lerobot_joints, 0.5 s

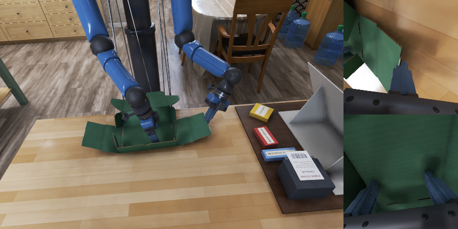R joints -30 19 63 13 -76 -67, 476 71 18, -2 24 -97, -100 -8 0, 90. L joints 35 0 85 34 -89 -28, 427 305 35, 27 -48 -83, -7 85 -52, 0. Torso joints 785. Base. Camera 1108 142 705, -74 1 -67, 5 100 -4
{"right_j1.pos": -30.3, "right_j2.pos": 19.0, "right_j3.pos": 62.6, "right_j4.pos": 13.0, "right_j5.pos": -75.6, "right_j6.pos": -66.7, "right_grip.pos": 96, "left_j1.pos": 34.8, "left_j2.pos": -0.5, "left_j3.pos": 85.3, "left_j4.pos": 33.7, "left_j5.pos": -88.5, "left_j6.pos": -28.4, "left_grip.pos": 0, "t1.pos": 785.4, "forward.pos": 0.0, "left.pos": 0.0, "turn_left.pos": 0.0}

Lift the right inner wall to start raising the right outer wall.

{"right_j1.pos": -30.1, "right_j2.pos": 18.9, "right_j3.pos": 62.0, "right_j4.pos": 13.3, "right_j5.pos": -75.1, "right_j6.pos": -66.9, "right_grip.pos": 96, "left_j1.pos": 35.1, "left_j2.pos": -0.5, "left_j3.pos": 85.6, "left_j4.pos": 33.9, "left_j5.pos": -88.2, "left_j6.pos": -29.3, "left_grip.pos": 0, "t1.pos": 786.1, "forward.pos": -0.1, "left.pos": 0.3, "turn_left.pos": 0.0}
